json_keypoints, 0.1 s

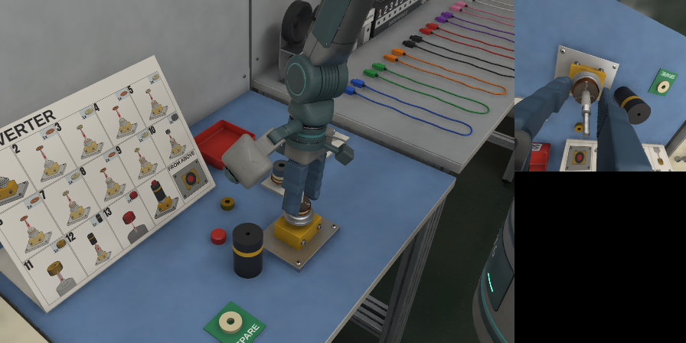R 507 -37 101, 5 15 -99, 31 94 16, 47. Base. Camera 334 632 748, 26 -73 -64, -94 -34 1
{"arm": {"points": [500.1, -55.7, 219.9, 496.0, -68.9, 96.0, 517.1, -5.9, 106.9]}, "base": [0.0, 0.0, 0.000]}

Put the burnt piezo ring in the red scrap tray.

{"arm": {"points": [498.2, -59.2, 219.8, 497.0, -63.9, 97.4, 512.5, -17.8, 105.4]}, "base": [0.2, -0.1, 0.000]}
